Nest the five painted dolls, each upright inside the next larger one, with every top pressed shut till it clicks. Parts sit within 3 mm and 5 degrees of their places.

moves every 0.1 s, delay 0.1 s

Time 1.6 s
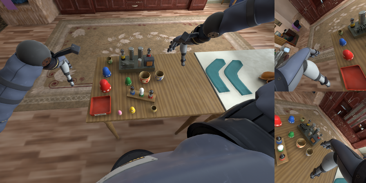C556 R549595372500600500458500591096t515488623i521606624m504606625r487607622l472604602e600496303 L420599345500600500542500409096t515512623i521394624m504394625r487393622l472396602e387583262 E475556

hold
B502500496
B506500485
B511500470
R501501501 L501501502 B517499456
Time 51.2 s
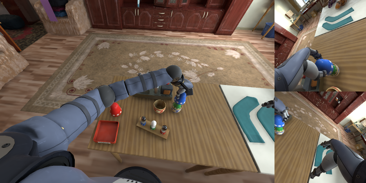C550 R627596304500600500529500596096t515488623i521606624m504606625r487607622l472604602e619498218 L564630356502600501409502459039t516481625i524427625m507427625r490457556l478458551e465592325 E517550

L500528499
L500522500
L500516500
L500510500
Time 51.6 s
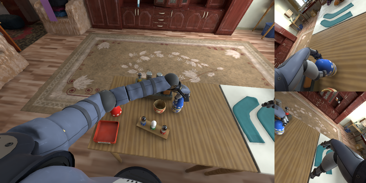C550 R627596304500600500529500596096t515488623i521606624m504606625r487607622l472604602e619498218 L564642356502600501409502459039t516481625i524427625m507427625r490457556l478458551e465596322 E517550

L499508500
L500507500
L500506500
L500505500
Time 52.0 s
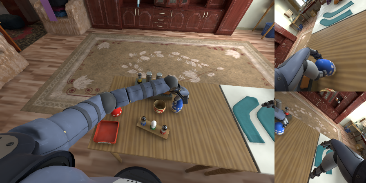C550 R627596304500600500529500596096t515488623i521606624m504606625r487607622l472604602e619498218 L565645356502600501409502459039t516481625i524428625m507427625r490457556l478458551e466598321 E517550

L499507500
L499508500
L499508500
hold
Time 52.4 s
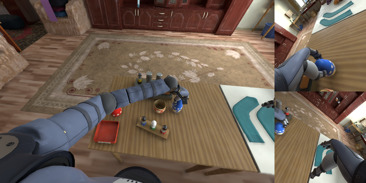C550 R627596304500600500529500596096t515488623i521606624m504606625r487607622l472604602e619498219 L565646357502600501409503459038t516481624i524428625m507427625r490457556l478458551e466598321 E517550

hold
L499494500
L499481500e496491508
L497471501500502500500
L493468500500504500500
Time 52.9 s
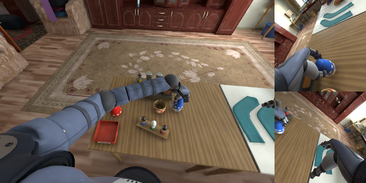C550 R626596304500600500529500596096t515488623i521606624m504606625r487607622l472604602e618498218 L564640356502600501409502460039t516481625i524428625m507427625r490457556l478458551e465596322 E517550

L486466500500505500500
L478465500500505500500
L469472501500504500500
L464480501499504500500
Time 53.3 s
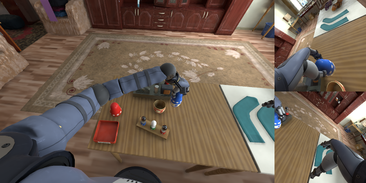C550 R627596304500600500529500596096t515488623i521606624m504606625r487607622l472604602e618498218 L557626356502600501406502466039t516481625i524428625m507427625r490457556l478458551e459591327 E517550

L462488501499505500500
L464494501500505500500
L469498500500505500500
L477499500499504500500
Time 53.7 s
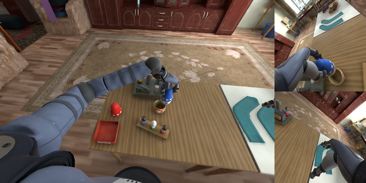C550 R627596304500600500529500596096t515488623i521606624m504606625r487607622l472604602e619498218 L541622357502600501404503473039t516481625i524428625m507427625r490457556l478458551e444591328 E517550

L487499501499503500500
hold
hold
hold
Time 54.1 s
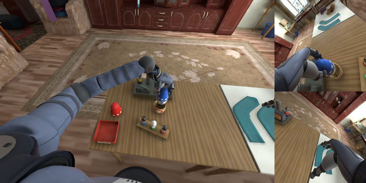C550 R627596304500600500529500596096t515488623i521606624m504606625r487607622l472604602e619498218 L537621357503600500403503476039t516481625i524428625m507427625r490457556l478458551e438591327 E517550

Lt501474493
L500501499
L499510499
L498521499
L498533499
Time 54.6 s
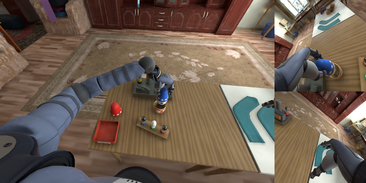C550 R627596304500600500529500596096t515488623i521606624m504606625r487607622l472604602e619498218 L537623356503600500403503476039t515481624i524428625m507427625r490457556l478458551e438591327 E517550

L499538500
L500535500e500510493
L500528500
L500518499
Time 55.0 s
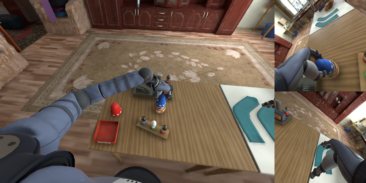C550 R627596304500600500529500596096t515488623i521606624m504606625r487607622l472604602e619498218 L536638356502600500403502476039t515481624i524428625m507427625r490457556l478458551e438597323 E517550

L500511499t501480495i498510498m500510497
L500505500t500493499i499503499m500503499
L500502500t500501500i500499500m500499500
Lt500502500i500498500m500498500
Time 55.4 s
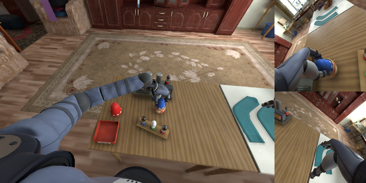C550 R627596304500600500529500596096t515488623i521606624m504606625r487607622l472604602e619498218 L536644356503600500403503476040t515481624i524427625m507426625r490457556l478458551e438599322 E517550

Lt500503500i500497500m500497500
Lt500504500i500496500m500496500
Lt500505500i500494500m500494500r500502504l500502503
Lm500496500r500501503l501503505
Lt500502500r500502506l500501503
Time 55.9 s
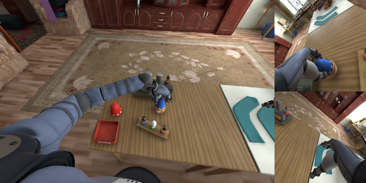C550 R627596304500600500529500596096t515488623i521606624m504606625r487607622l472604602e619498218 L536644356502600500403502476050t515487625i524422625m507421625r490458556l478458551e438599322 E517550

L500498500t500503500i500496500m500497500l501501505
L500491500t500505500i500494500m500494500
L500483500t500505500r500500502l501501504
L500475500i500497500r500500502
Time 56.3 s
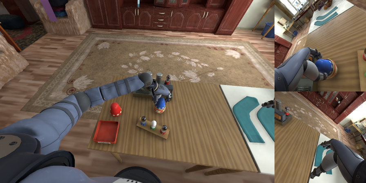C550 R627596304500600500529500596096t515488623i521606624m504606625r487607622l472604602e619498218 L536643356503600500403503476059t515491625i524416625m507416625r490460562l478461557e438598322 E517550

L498470500r500500502
L490471500r500500502
L479478499
L465488498
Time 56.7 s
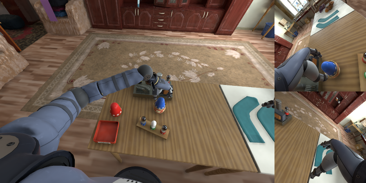C550 R627596304500600500529500596096t515488623i521606624m504606625r487607622l472604602e619498218 L534631356503600501403503476066t515494625i524413625m507413625r490460565l479461559e435594325 E517550

L455496498
L450502498500500501500
L451504498
L452507497
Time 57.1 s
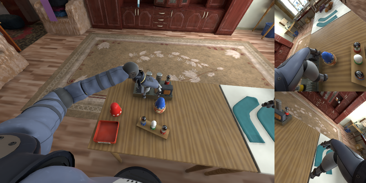C550 R627596304500600500529500596096t515488623i521606624m504606625r487607622l472604602e619498218 L517628355502600501403502476066t515494625i524413625m507413625r490460566l479461560e419592321 E517550

L452508498
L451508498
L451508498
L451508497
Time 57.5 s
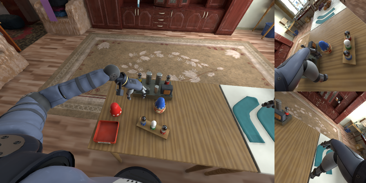C550 R627596304500600500529500596096t515488623i521606624m504606625r487607622l472604602e619498218 L495631354502600501403502476066t515494625i524413625m507413625r490460566l479461560e401589312 E517550

L452508498e467479479
L455508498
L459507498
L466506498
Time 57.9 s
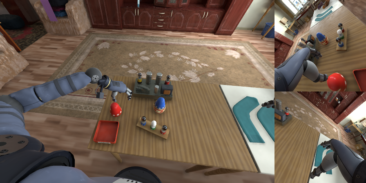C550 R627596304500600500529500596096t515488623i521606624m504606625r487607622l472604602e619498218 L475635353502600501403502476066t515494625i524413625m507413625r490460566l479461560e386581303 E517550

L474504499
L486502500
hold
hold
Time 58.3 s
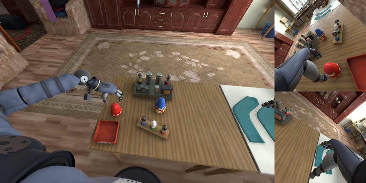C550 R627596304500600500529500596096t515488623i521606624m504606625r487607622l472604602e619498218 L463637353502600501403502476066t515494625i524413625m507413625r490460566l479461560e381575297 E517550

hold
L500510499
L500520499
L500528499
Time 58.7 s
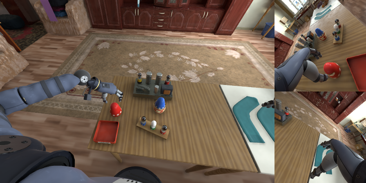C550 R627596304500600500529500596096t515488623i521606624m504606625r487607622l472604602e619498218 L463638353502600501403502476066t515494625i524413625m507413625r490460566l479461560e381576297 E517550

L500532500
L500528500
L500521500t500496500i500505500m500504500
L499514500t500495500m500505500
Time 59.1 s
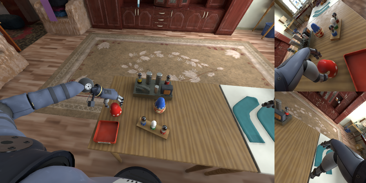C550 R627596304500600500529500596096t515488623i521606624m504606625r487607622l472604602e619498218 L463650352502600500403502476066t515494625i524413625m507413625r490460566l479461560e383582297 E517550

L500509499i500505500m500505500
L500504499t500496500i500505500m500505500
L500502500t500496500i500505500m500505500
Lt500496500i500505500m500505500
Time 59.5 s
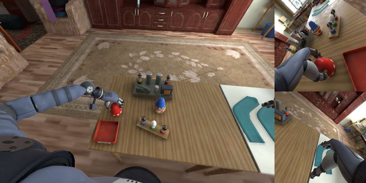C550 R627596304500600500529500596096t515488623i521606624m504606625r487607622l472604602e619498218 L463655352502600501403502476055t515489625i524419625m507419625r490460566l479461560e384584297 E517550

Li500502500m500502500
Lt501486498i499506499m499505498r500500498l500499498
Lt501476496i499510498m499510497r500500497l501500497
L500499500t502473495i499512498m500512497l501500497
L500491500t501473495i499514498m500514497r500500497l501499497
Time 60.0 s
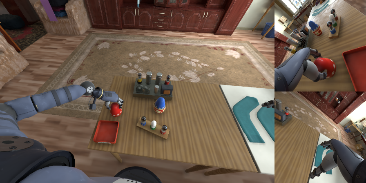C550 R627596304500600500529500596096t515488623i521606624m504606625r487607622l472604602e619498218 L463655352502600501403502476050t515487624i524422625m506421625r490460564l479461558e384584297 E517550

L501482500i498515498r500500497l501500497
L508474501l500500498
L518470501i498514498r500499497l500500498
L531470502
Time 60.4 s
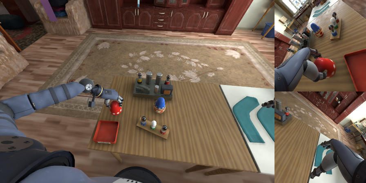C550 R627596304500600500529500596096t515488623i521606624m504606625r487607622l472604602e619498218 L465648353502600501403502476049t515487624i524423625m506422625r490460560l479461554e383581297 E517550

L543472502499500500500r500499497l500499498
L548474502
L548474502
L548474502t502472494r500499499l500499499e532507527
